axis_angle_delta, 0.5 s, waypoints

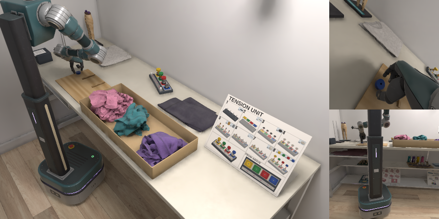R 345 97 836, -1 0 -100, 97 -25 -1, 27, tips 15 17 124, 15 76 126, 6 43 74, -10 40 66, -21 39 60. Base. Camera -909 -1329 1827, 70 39 -60, 49 -87 0

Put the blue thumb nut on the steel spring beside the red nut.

position: -0.1 -0.1 -1.4; rotation: 0.17 0.99 -0.05 0.4; gripper: 2.5; thumb: 0.0 0.3 0.0; index: 0.0 -0.3 0.0; middle: 0.0 0.0 0.0; ring: 0.0 0.0 0.0; little: 0.0 0.0 0.0
base: 0.0 0.0 0.0
